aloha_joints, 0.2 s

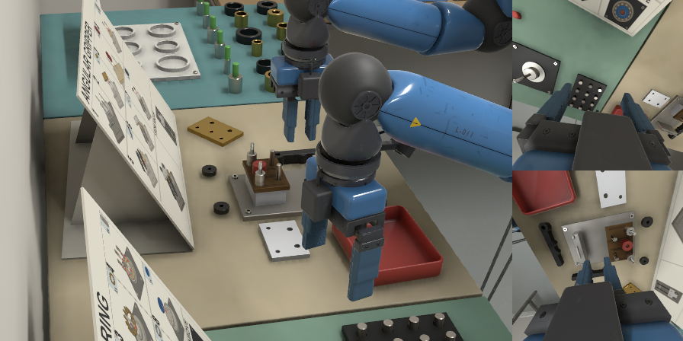R joints -6 7 102 0 -109 -84, 469 -178 114, 0 0 -100, 100 0 0, 24. L joints 0 18 95 0 -114 14, 534 217 162, 0 0 -100, 24 -97 0, 94. Torso joints 803. Base. Camera 819 961 770, -20 -83 -52, -98 22 4
[0.004, 0.316, 1.664, 0.003, -1.982, 0.240, 1.00, -0.096, 0.113, 1.786, 0.002, -1.901, -1.474, 0.25, 0.803, 0.000, 0.000, 0.000]

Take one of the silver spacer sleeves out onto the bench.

[0.004, 0.317, 1.663, 0.004, -1.982, 0.240, 1.00, -0.060, 0.234, 1.643, -0.001, -1.877, -1.511, 0.25, 0.803, 0.000, 0.000, 0.000]
